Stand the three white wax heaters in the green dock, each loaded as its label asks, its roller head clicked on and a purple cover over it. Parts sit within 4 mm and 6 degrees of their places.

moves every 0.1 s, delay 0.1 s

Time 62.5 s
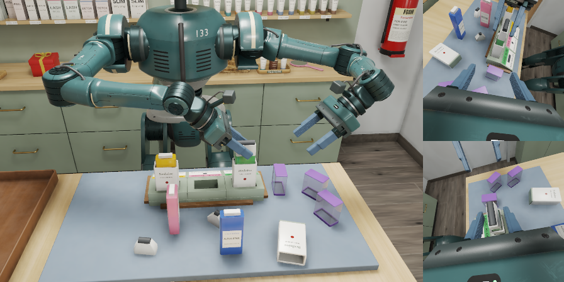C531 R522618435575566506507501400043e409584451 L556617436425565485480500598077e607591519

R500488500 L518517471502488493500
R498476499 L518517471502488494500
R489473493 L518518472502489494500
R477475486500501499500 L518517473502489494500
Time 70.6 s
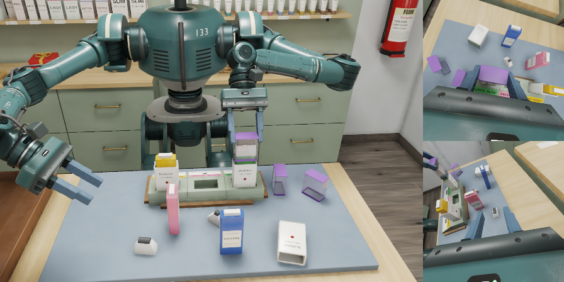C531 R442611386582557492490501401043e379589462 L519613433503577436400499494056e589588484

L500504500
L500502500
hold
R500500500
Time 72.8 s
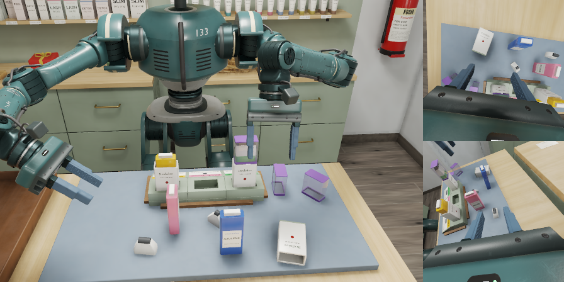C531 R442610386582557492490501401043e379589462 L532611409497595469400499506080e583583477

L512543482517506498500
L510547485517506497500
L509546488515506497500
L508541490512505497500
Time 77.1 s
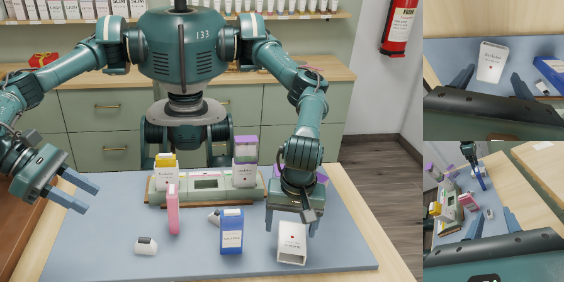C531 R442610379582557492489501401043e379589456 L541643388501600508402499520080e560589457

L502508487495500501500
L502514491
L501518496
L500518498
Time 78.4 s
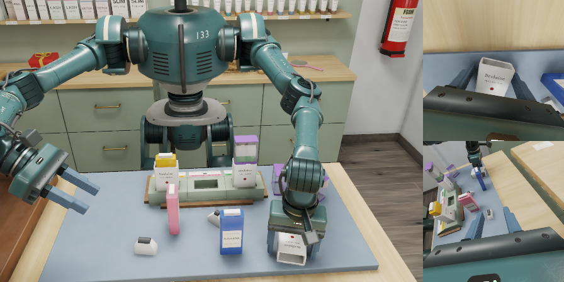C531 R442610379582557492489501401043e379589456 L542655384499600502402499520080e556594456

hold
hold
hold
hold
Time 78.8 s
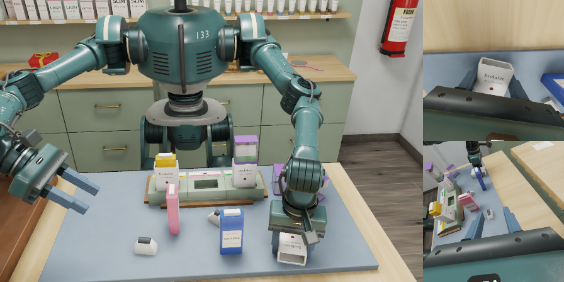C531 R442610379582557492489501401043e379589456 L542655384499600502402499520060e556594456

L500495500499501500500
L500486499497502501500
L500482498493503502500
L500485497489506503500
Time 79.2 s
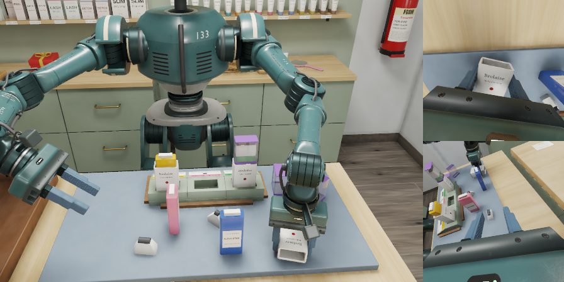C531 R442610379582556492489501401043e379589456 L542651383499600498402499522060e558593457

L501489498486508504500
L503491499485509505500
L504493500485509506500
L504493500485509506500
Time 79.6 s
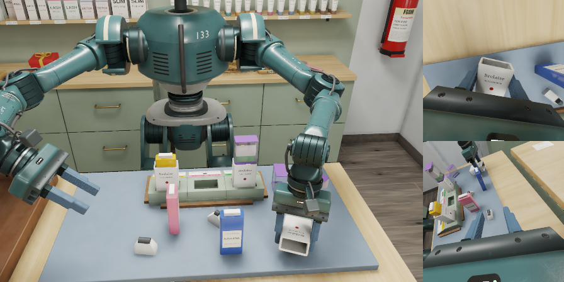C531 R442610379582556492490501401043e379589456 L543646383491597477406499534060e573594464

L503494500485509506500
L503494501485509507500
L504494501486509508500
L504494501486509508500
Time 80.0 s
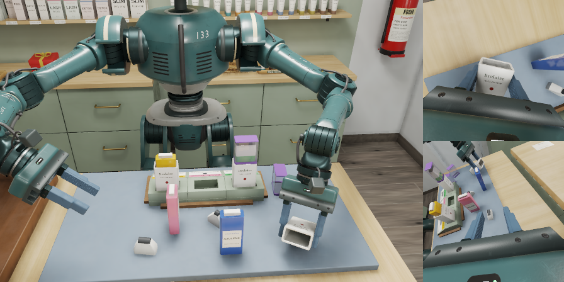C531 R442610379582556492489501401043e379589456 L544643383477588458411500547060e585598474

L503493501486508509500
L503493502486508509500
L502494502487509510500
L502494502487510510500
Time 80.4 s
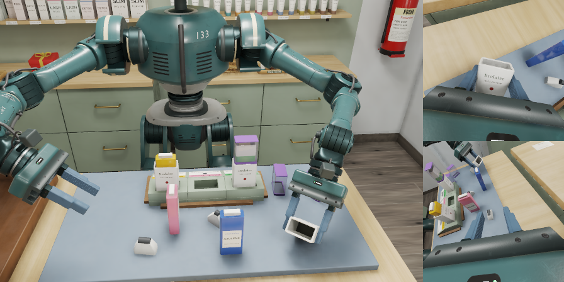C531 R442610379582556492490501401043e379589456 L546640384461573444418499557060e592601484

L502493503487509510500
L503493503488509511500
L503493503488509511500
L503492504488509511500
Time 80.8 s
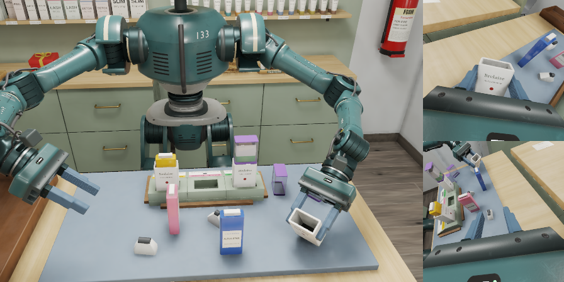C531 R442610379582556492489501401043e379589456 L547637385442554439427499568060e595606491

L503492505488509512500
L503492505489509513500
L504492505489508513500
L504492505489509513500
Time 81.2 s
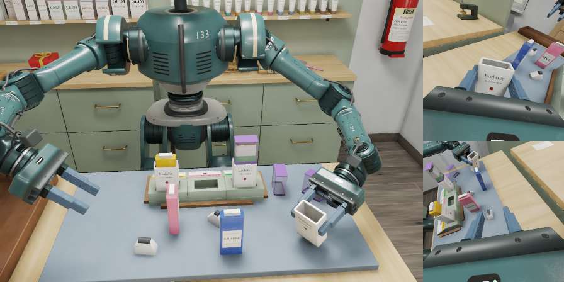C531 R442610379582557492489501401043e379589456 L549634387426531440437499577060e594614495

L504494505490509513500
L503496505492508512500
L502501504494506509500
L500504502496504507500
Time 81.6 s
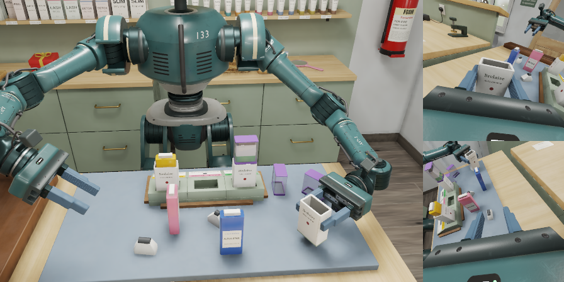C531 R442610379582557492489501401043e379589456 L551632389416508447446500584060e588621493

L499505501498503504500
L499502500499501502500
hold
L500500500
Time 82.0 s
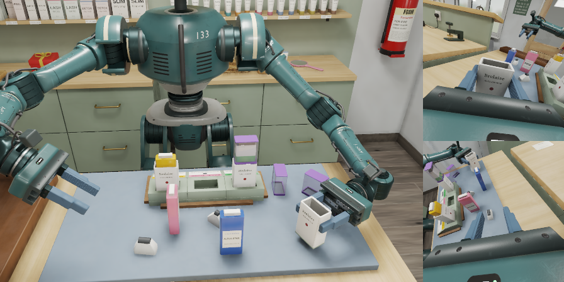C531 R442610379582557492489501401043e379589456 L551633389414502449449499586060e585623491

hold
L500503500
L500508500499500499500
L500511500
L500509500
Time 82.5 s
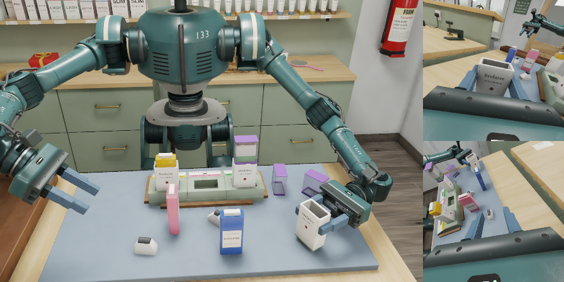C531 R442610379582557492489501401043e379589456 L551636389414502449449501586060e584623490

L499506501
hold
L500501500
hold
hold
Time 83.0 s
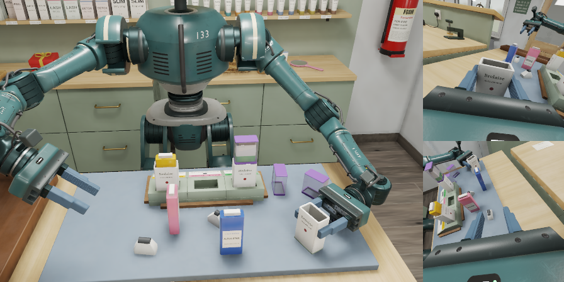C531 R442610379582557492489501401043e379589456 L551638389414502449449501586060e583624490

L500501500500500500520
hold
hold
hold
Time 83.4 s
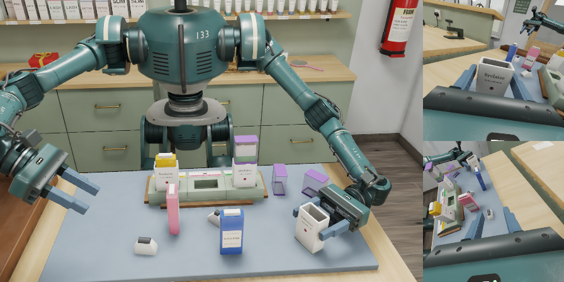C531 R442610379582557492489501401043e379589456 L551638389414502449449501586076e583624490

hold
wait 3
L500500500501500499500
L500501500502500496500
L499501499504500493500
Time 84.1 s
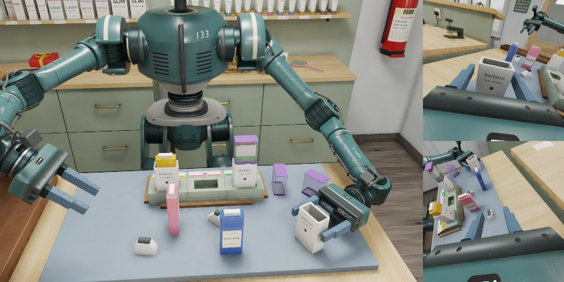C531 R442610379582557492489501401043e379589456 L551638389414504449449500586080e583624490

L499502499506499490500
L499503499508500487500
L499503500509500485500
L499502500508500485500
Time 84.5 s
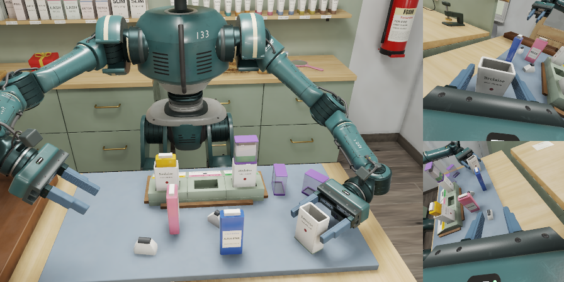C531 R442610379582557492489501401043e379589456 L550639389416523450449500586080e587620491

L500502500508500485500
L500502499509500485500
L500503500509500486500
L501502500508500487500
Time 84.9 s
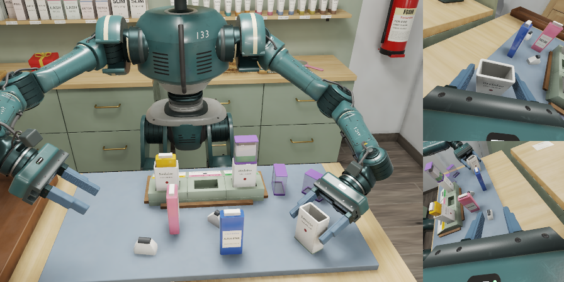C531 R442610379582557492489501401043e379589456 L549640389424547455449501586080e591612489

L501501500507500488500
L500501500506500490500
L500501500504500493500
L500501500502500496500
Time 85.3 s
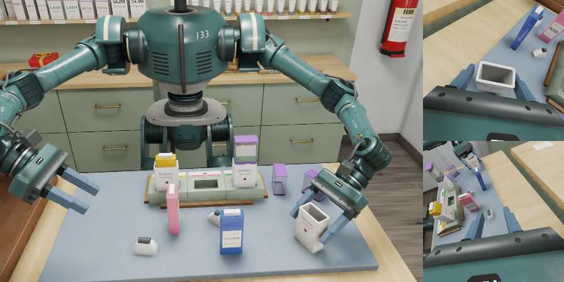C531 R442610379582557492489501401043e379589456 L550641389434563460449500586080e592607486

L500500500501500498500
hold
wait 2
L500500500500500500477
hold
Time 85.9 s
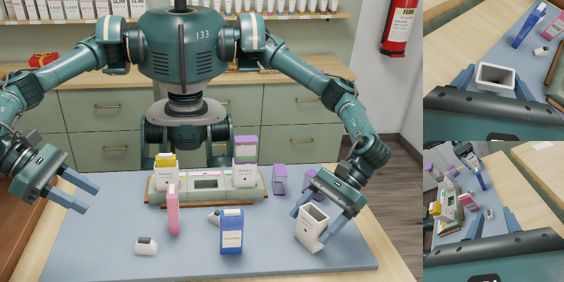C531 R442610379582557492489501401043e379589456 L550641389435566461449500586080e592606485

hold
hold
hold
hold
